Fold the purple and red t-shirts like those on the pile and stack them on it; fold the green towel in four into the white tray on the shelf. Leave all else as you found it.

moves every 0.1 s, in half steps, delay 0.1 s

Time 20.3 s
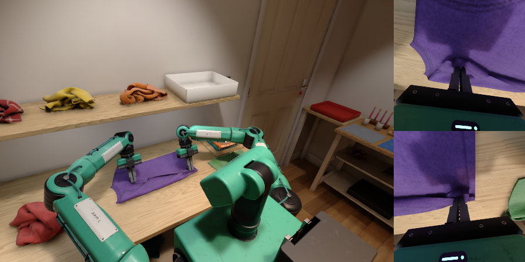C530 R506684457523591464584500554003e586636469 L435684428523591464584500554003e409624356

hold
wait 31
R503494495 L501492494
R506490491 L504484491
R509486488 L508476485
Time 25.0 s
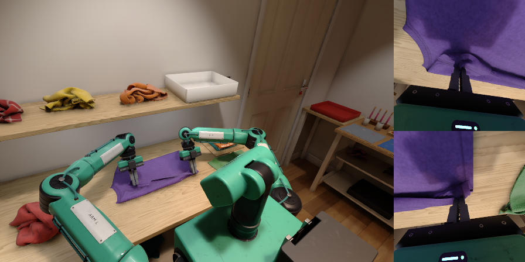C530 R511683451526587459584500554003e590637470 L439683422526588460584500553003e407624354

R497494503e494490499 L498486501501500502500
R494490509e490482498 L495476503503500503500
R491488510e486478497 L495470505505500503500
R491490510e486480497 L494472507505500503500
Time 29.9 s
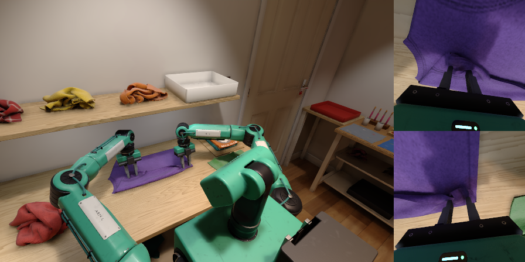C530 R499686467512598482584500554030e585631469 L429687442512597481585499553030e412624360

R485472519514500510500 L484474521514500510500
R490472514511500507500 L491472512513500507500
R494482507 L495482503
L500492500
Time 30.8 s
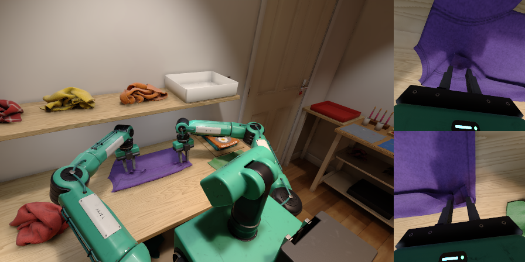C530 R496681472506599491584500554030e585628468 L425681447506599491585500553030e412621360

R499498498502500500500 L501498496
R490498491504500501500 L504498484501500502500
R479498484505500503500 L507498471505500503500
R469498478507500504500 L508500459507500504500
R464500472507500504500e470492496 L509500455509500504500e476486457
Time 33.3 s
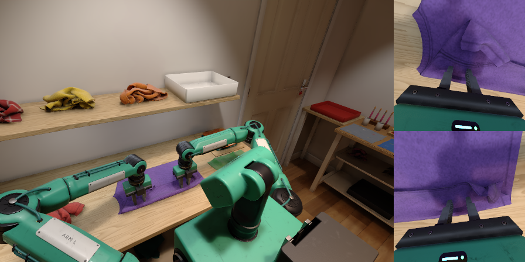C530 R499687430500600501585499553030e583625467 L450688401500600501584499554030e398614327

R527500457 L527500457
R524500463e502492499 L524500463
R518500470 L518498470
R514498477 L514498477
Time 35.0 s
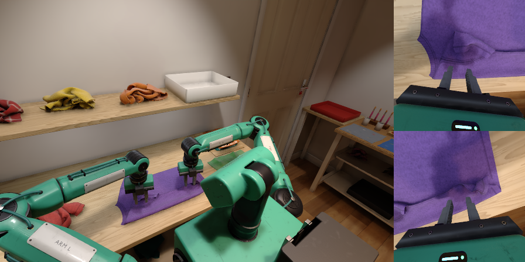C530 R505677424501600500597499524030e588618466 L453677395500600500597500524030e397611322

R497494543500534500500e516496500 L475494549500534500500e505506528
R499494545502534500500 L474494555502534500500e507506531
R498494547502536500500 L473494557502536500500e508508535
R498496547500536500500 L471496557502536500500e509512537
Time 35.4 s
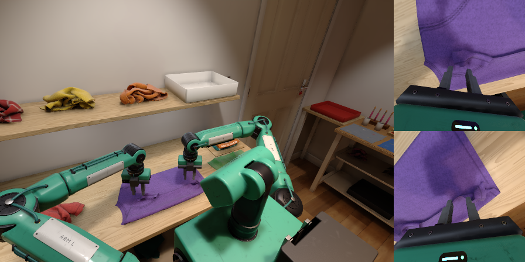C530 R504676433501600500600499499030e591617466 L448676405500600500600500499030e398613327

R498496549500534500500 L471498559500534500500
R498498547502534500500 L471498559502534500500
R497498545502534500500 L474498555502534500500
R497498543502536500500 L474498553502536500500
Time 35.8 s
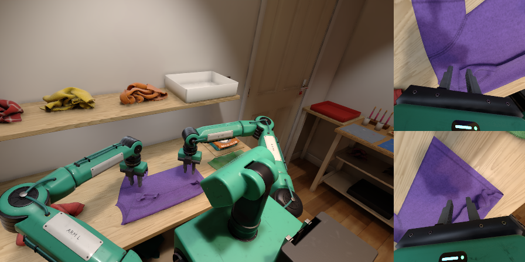C530 R504676444501600500597499474030e594618466 L441676417501600500597499474030e400615335

R498500541502536500500 L475502551502536500500e513512538
R498504541502534500500 L473504551501534502500e513512536
R496506540500534500500 L475506549501534502500e515514539
R496508540500534500500 L475508551500534500500e516518541
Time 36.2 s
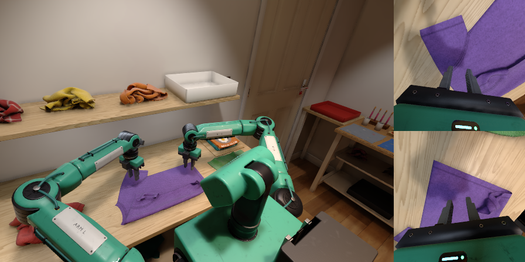C530 R503676453500600500587500450030e595618466 L435676429500600500587500450030e402618342

R496510538502534500500 L475510551500534500500e517518539
R496512538502534500500 L475512551502536500500e518520542
R496512540502536500500 L475514551502536500500e519522540
R495514538500534500500 L475514551502534500500e521524540
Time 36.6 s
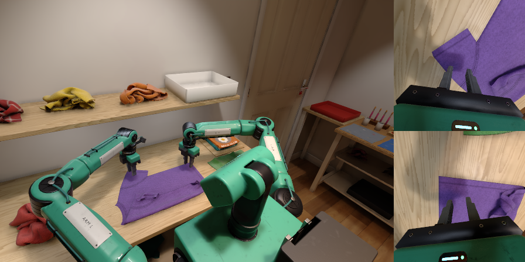C530 R502679462500600500571500430030e595619466 L430679440500600499571499430030e406621350

R495514534500530500500 L476514545502530500500e521522538
R497512526502526500500 L480512536502524500500e519518532
R500504515502516500500 L489508520502514500500
hold
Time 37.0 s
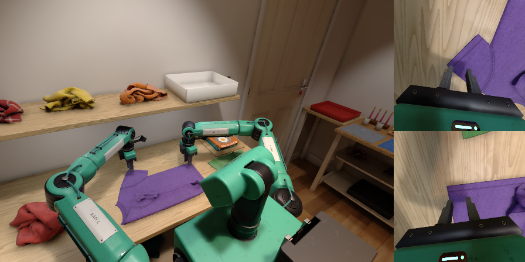C530 R501682469500600500554499416030e594621466 L425682449501600500554499416030e409625358

R500498498
hold
hold
R502504500 L500504498
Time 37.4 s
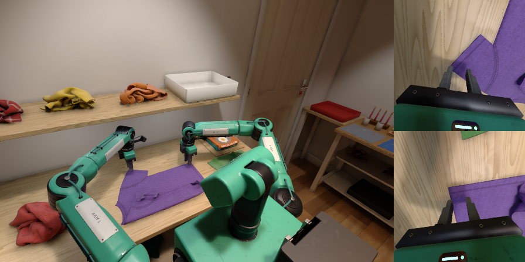C530 R501682470500600500552500414030e594621467 L424683450500600500552500415030e410626358

R504508501 L500508498
R506514500 L499514496
R506516500 L499516496
R506518500 L500518494
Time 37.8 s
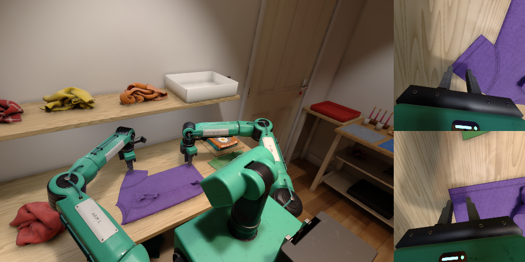C530 R502684470500600500552500414030e594622467 L424684450500600500552500415030e409626358

R506516501 L501518496
R506514501 L501516496
R504512501 L501512496
hold
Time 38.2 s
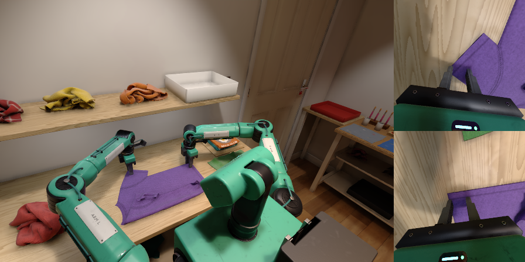C530 R503688471500600500552500414030e595623467 L424688450500600500552500415030e409629358

R502504499 L500502498
Re498496500
hold
hold
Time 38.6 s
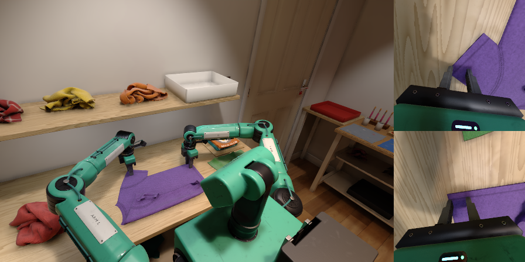C530 R503688471500600500552500414030e596623467 L424689449500600500552500415030e409629358

R502502499500500500494 L501502496500500500494
R503502495500500500490 L501502494500500500490
L504502493
R503502495500500500495 L504502493500500500490
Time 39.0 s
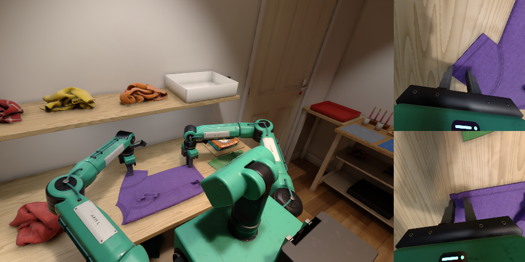C530 R503688471500600500552500414020e596623467 L424689449500600501552500415030e408629357

R506502493 L504502493
R506502493500500500496 L504502493498500500490
R504502493 L504502493498500500490
R504502493500500498495 L504502493500500500492
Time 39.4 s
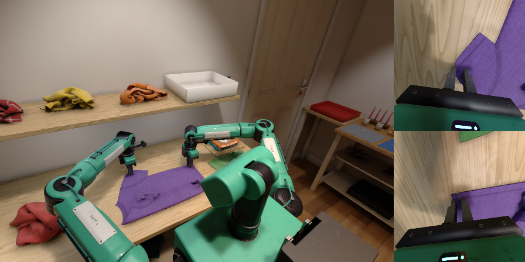C530 R504688470500600500552500414011e597623467 L425689448500600500552500415016e408629357

R504502491500500498495 L504502491500500500495
R504502491 L504502491
R504502493 L502502492
L501502494
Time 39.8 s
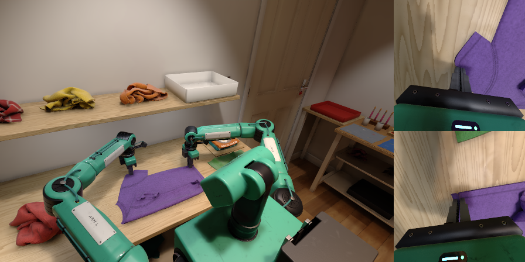C530 R504688468500600500552500414004e597623467 L426689447500600500552500415001e407629356

hold
hold
R501496496505500503500 L501486494505500503500
R501488496511500507500 L505468489509500506500e494476482
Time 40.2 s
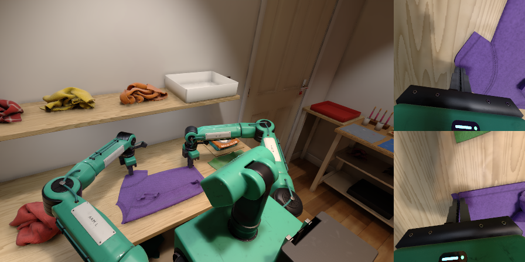C530 R505688468500600500552500414004e597623467 L426689447500600501552500415001e407629356

R501480494514500510500 L508450484514500510500
R502476492516498510500 L512444478518500511500
R504480493518500511500 L515446473518500511500
R504484493518500511500 L517452467516500510500
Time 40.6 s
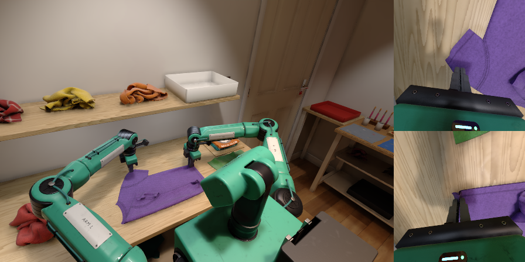C530 R505685467493599511552513415004e600621466 L428679443493599512552514416001e405623349

R506486491516500510500 L522458462515500508500
R507488489514500510500 L525462459515500508500
R507490487515500508500 L525468457514500510500e489476460
R507490487516500508500 L528472455514500510500e491476461
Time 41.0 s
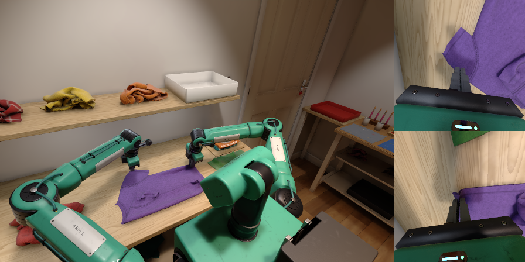C530 R506682466486597522550526417004e605619465 L432671436486596523550526418001e401617340

R507492487516500508500 L529476452513500507500e491482463
R509494488514500510500 L529478452513500507500e490488465
R508494485514500510500 L529482452511500507500e490488465
R508494485516500510500 L529486450511500507500e494490467
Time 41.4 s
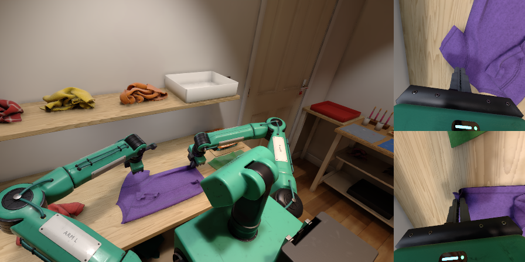C530 R508681463480592533548538421004e608618464 L438666426480593532548538421001e399613332

R508494485516500508500 L530492448511500507500e493492469
R508496485515500508500 L532498448511500505500e493496471
R508500485513500507500 L531504450509500504500
R510502486513500507500 L529512450507500506500
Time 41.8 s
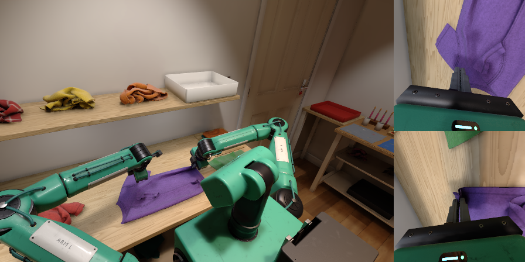C530 R509680461475587543545550426004e611618464 L445665416476589540547546425001e398611324

R509504488513500507500e504500499 L529518450507500506500
R507504487515500508500e502498500 L529522452509500504500
R505504487514498510500 L526526453509500504500
R507504487514498510500 L525530457507500504500
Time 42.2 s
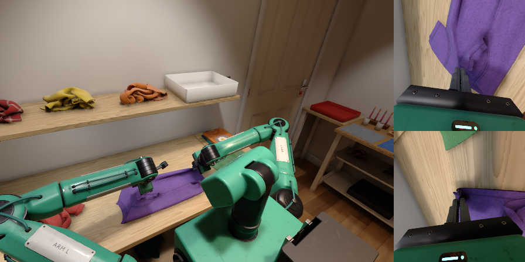C530 R511681458470581551542559431004e612618463 L451669406473585545545553428001e397611321

R506504491515500508500 L524536461505500503500
R506504491513500507500 L521540464505500503500
R504504493511500507500 L518540470505500503500
R503504495509500506500 L514534477503500503500e499510512
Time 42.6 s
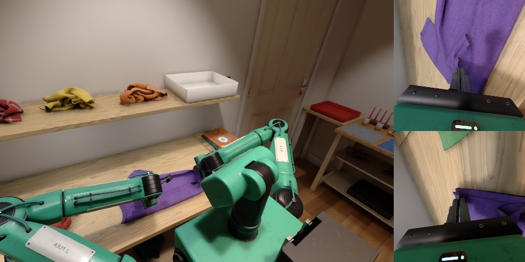C530 R512682456465574558539568437004e612619464 L455677398470582549543557430001e396614321

R503502495505500503500 L507520487
L503506495
hold
hold
L500498500502500500500
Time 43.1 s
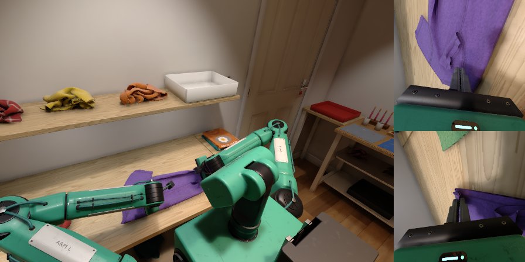C530 R512683456463571560537570439004e612621464 L457681396470581550543558431001e396615323

L500498500502500500516
L493490511497502497500
L484478531489504495539
L475470551484504492500
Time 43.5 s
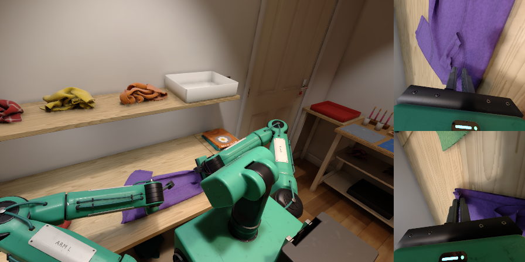C530 R512683456463571560537570439004e612621464 L456680397470582550542558430017e396615322

L469472566478506488503
L467482574477506486500
L466494578475508485500e510504542
L465500580476508488500e514504551
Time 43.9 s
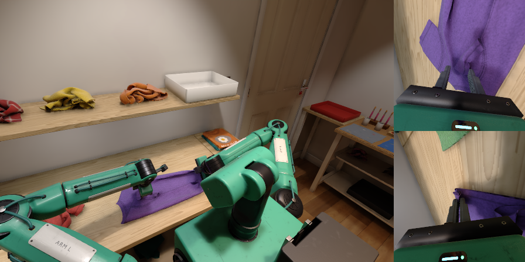C530 R512683456463571560537570439004e612621464 L450675410479590538544543421041e397615324

L465500580476508488503
L468500578476508488500
L468500578476508488500
L468508578478510490500
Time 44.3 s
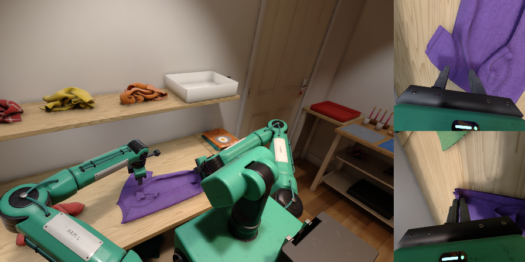C530 R512683456463571560537570439004e612621464 L442676427490597521542523412044e400616336

L466520576478512490500e536522579
L471528567481512493500
L476530554485510494500
L485530535490506498500
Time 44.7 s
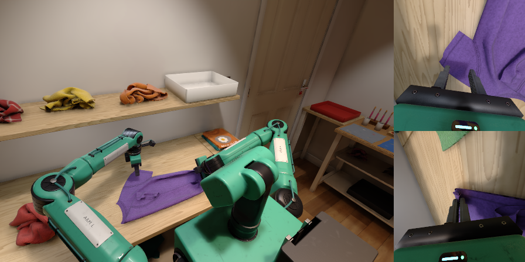C530 R512683456463571560537570439004e612621464 L435679443499600505536505407044e407621352

L492528516
L497524505
L498522500
L500520498
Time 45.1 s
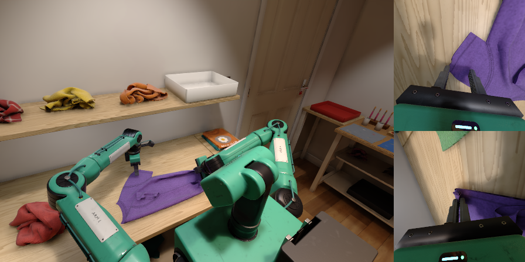C530 R512683456463571560537570439004e612621464 L433686448500600500533500406044e410626358

L500518498
L500510498
hold
hold
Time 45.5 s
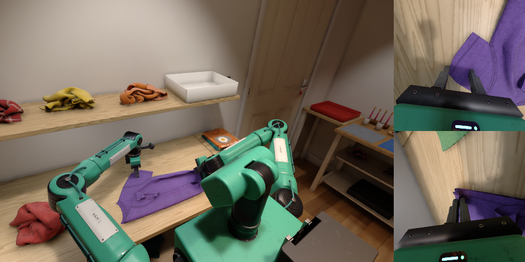C530 R512683456463571560537570439004e612621464 L433689448500600500533500406044e409627358

L501492496
L501482494
L505484487
L507492481e496494493
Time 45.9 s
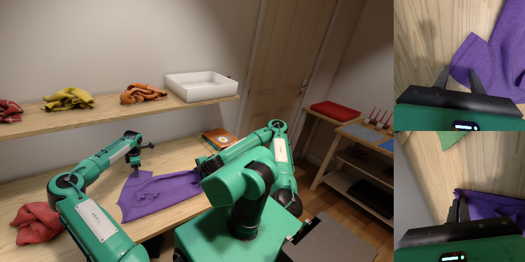C530 R512683456463571560537570439004e612621464 L433687448500600500533500406044e409627358

L504502483e496496493
L502508490
L499512496
L500512498
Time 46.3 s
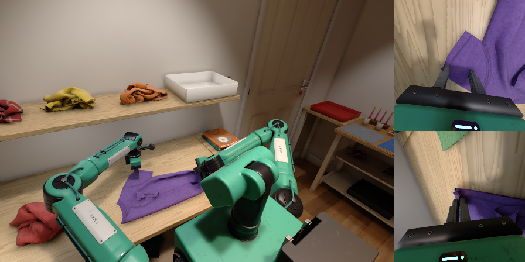C530 R512683456463571560537570439004e612621464 L434688445500600500533500406044e408626356

L500506498
hold
hold
L501504496500500500490
L501504494500500500490
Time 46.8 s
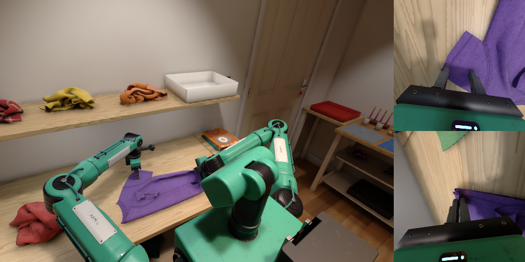C530 R512683456463571560537570439004e612621464 L434689445500600500533500406044e408626356

L501504494500500500493
L501504494498500500490
L501504494
L501504494500500500492
